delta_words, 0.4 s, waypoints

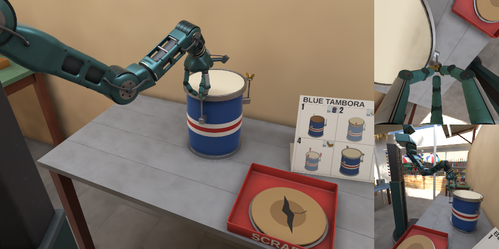R 23 505 970, 0 100 0, -46 0 -89, 13, tips 0 -14 152, 15 9 153, -11 6 151. Base. Camera 831, -2 55 83, 100 4 0

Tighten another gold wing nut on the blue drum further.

R right 1 up 16 near 1 ccw 2 open 15t500489502i504502500m493504502 B500500500
